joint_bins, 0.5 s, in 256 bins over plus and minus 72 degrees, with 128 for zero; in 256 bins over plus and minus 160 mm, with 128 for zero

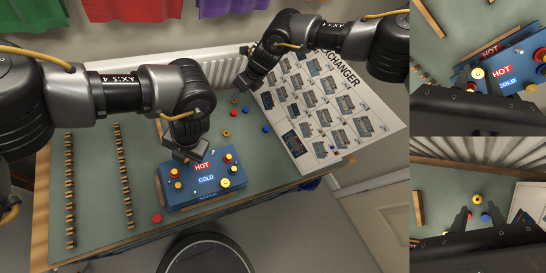R joints 86 22 -117 58 -54 7 111, 674 -276 86, 16 6 -98, 34 -94 0, 46. L joints 86 -2 -108 87 -72 -4 136, 471 0 103, 0 0 -100, -69 -73 0, 36. Torso joints 816. Base. Camera 267 73 638, 42 -25 -87, -32 -94 12

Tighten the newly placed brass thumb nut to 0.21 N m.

128 128 128 128 128 128 128 106 128 128 128 128 128 128 129 0 128 128 128 128
